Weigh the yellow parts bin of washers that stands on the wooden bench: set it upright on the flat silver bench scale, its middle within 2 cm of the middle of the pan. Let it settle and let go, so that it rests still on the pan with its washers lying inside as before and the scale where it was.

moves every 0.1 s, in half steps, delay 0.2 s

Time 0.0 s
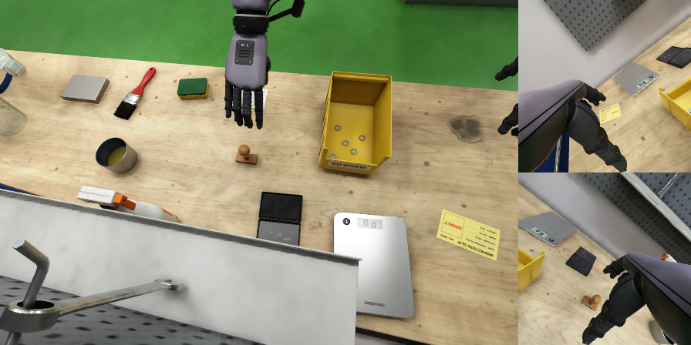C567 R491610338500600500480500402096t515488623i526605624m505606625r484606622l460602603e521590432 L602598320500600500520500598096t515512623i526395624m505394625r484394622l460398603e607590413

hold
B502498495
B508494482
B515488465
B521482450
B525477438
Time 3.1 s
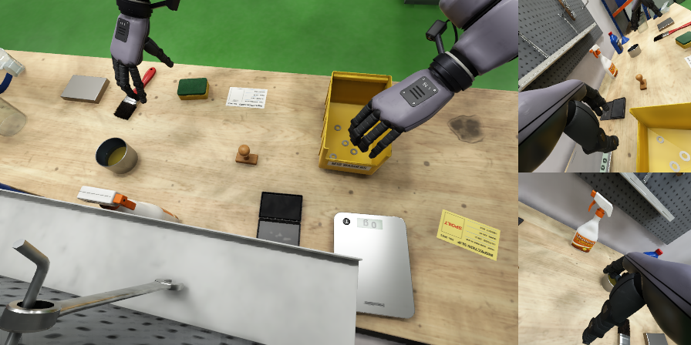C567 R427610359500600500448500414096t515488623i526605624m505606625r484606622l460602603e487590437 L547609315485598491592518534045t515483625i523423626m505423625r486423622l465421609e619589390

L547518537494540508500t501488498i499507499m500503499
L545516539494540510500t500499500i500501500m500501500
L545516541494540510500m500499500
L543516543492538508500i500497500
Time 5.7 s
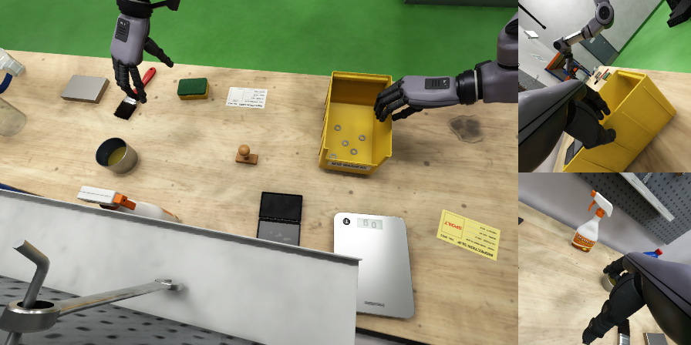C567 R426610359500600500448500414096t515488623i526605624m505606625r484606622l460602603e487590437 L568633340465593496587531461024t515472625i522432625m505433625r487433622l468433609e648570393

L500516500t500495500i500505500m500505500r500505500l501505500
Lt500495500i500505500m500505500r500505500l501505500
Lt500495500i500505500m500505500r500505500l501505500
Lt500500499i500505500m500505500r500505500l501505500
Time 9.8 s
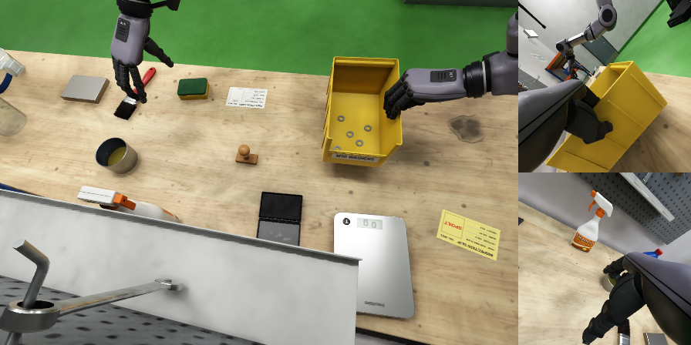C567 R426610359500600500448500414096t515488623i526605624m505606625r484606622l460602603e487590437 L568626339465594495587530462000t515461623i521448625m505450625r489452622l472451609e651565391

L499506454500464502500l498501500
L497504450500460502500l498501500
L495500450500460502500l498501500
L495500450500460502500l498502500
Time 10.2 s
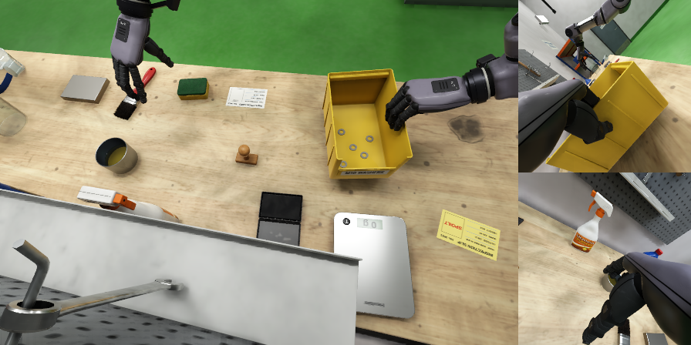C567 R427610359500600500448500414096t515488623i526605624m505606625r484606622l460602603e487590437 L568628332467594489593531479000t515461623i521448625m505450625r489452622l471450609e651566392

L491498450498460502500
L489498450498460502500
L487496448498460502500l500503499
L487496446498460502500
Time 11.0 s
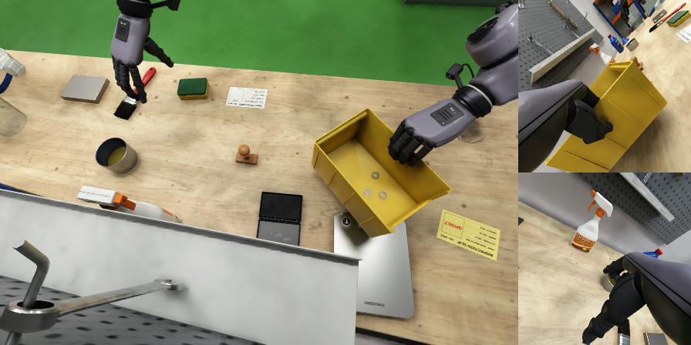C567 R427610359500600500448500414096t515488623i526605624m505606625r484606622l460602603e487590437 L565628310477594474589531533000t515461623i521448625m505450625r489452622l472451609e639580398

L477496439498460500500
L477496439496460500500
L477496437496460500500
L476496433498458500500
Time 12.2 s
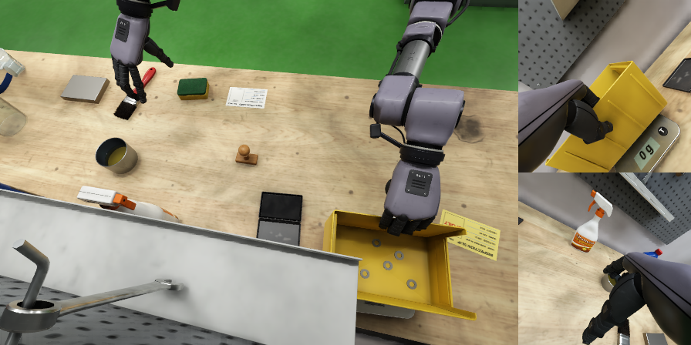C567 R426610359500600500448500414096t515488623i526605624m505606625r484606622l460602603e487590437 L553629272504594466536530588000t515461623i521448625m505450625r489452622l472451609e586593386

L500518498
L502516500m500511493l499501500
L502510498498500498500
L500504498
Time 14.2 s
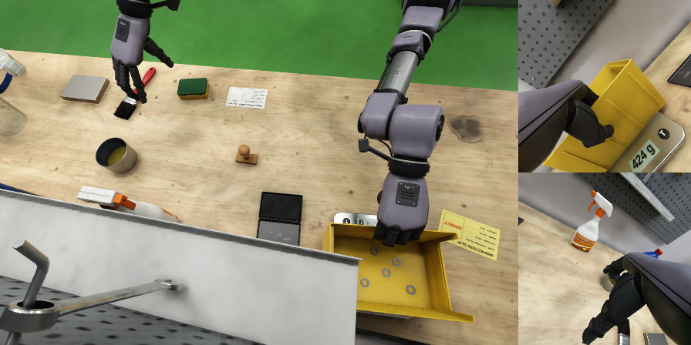C567 R426610359500600500448500414096t515488623i526605624m505606625r484606622l460602603e487590437 L552635270506593465533531589010t516467623i522441625m505443625r489447621l470445609e583592384

L502416504t499511500i501490500m500489500r499489500l497488500
L502412518t500511500i501490500m500489500r499488500l498488500
L501408540t500511500i501490500m500489500r499487500l498490500
L504422566t500506500r499490500l498492500
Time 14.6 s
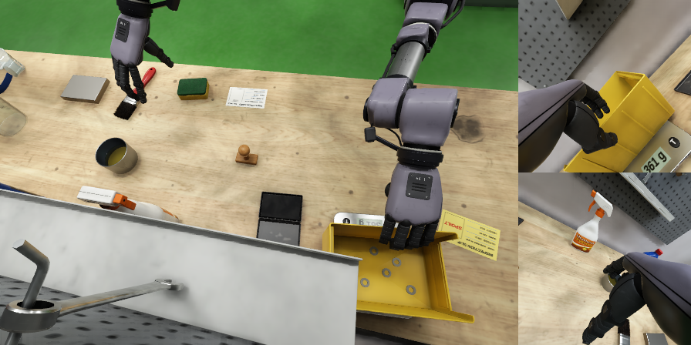C567 R427610359500600500448500414096t515488623i526605624m505606625r484606622l460602603e487590437 L552623270506593464533532589040t515482624i523426625m505426625r487429621l466426609e584592385

L506438584t500502500
L506456588
L504472580i500499500
L503486558
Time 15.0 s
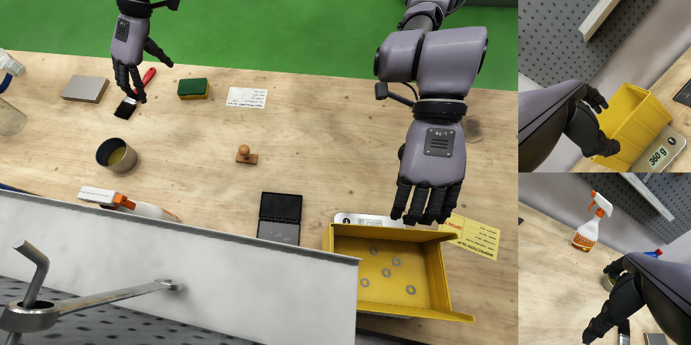C567 R427610359500600500448500414096t515488623i526605624m505606625r484606622l460602603e487590437 L553607282506593464533532589060t515491624i524416625m505416625r486416622l464415610e588595392

L501494528
hold
hold
hold
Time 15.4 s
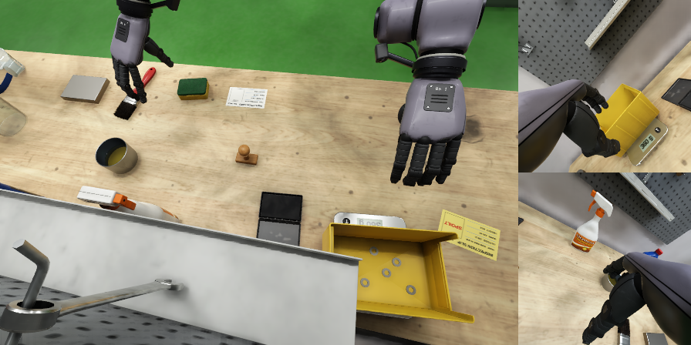C567 R426610359500600500448500414096t515488623i526605624m505606625r484606622l460602603e487590437 L553602295506593464533532589060t515491624i524416625m505416625r486416621l464415610e588598401

hold
hold
hold
hold
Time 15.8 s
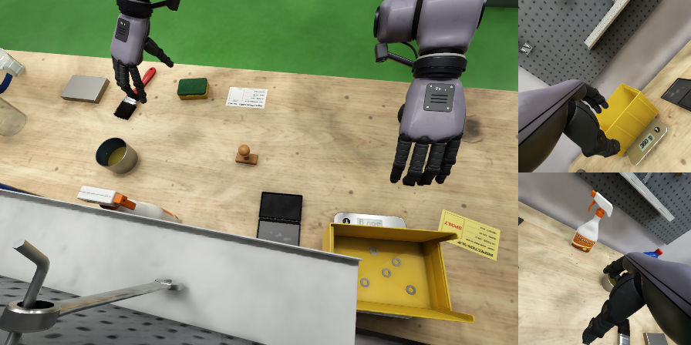C567 R426610359500600500448500414096t515488623i526605624m505606625r484606622l460602603e487590437 L553602295506593464533532589060t515491624i524416625m505416625r486416621l464415610e588598401

hold
hold
hold
hold
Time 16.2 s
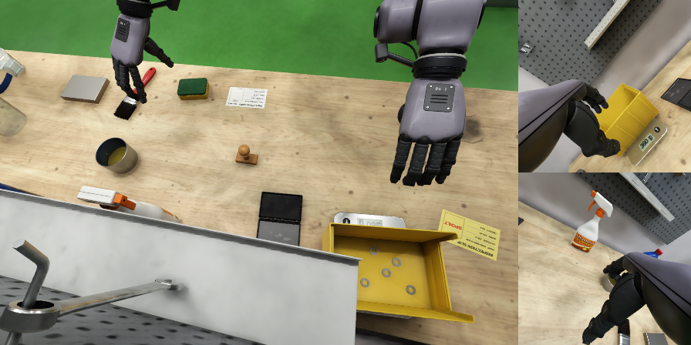C567 R426610359500600500448500414096t515488623i526605624m505606625r484606622l460602603e487590437 L553602295506593465533532589060t515491624i524416625m505416625r486416621l464415610e588598400

done
